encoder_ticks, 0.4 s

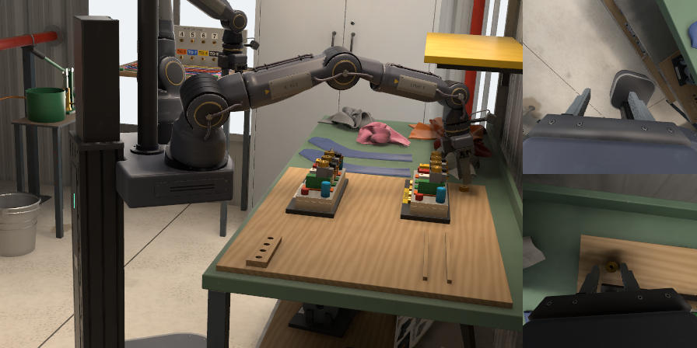R joints 7 71 -15 27 -9 64 13, 732 -353 50, 23 -9 -97, -39 -92 0, 38. L joints 26 2 7 115 -23 58 3, 336 360 168, 0 0 -100, 18 -98 0, 70. Torso joints 540. Base. Camera -491 -1883 562, 37 89 -27, 93 -38 4
2129,2857,1879,2355,1948,2776,2199,38,2348,2072,2131,3355,1787,2712,2078,70,540,0,0,2048

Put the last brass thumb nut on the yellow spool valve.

2127,2846,1877,2389,1947,2753,2201,38,2347,2072,2131,3355,1787,2712,2078,70,540,0,0,2048
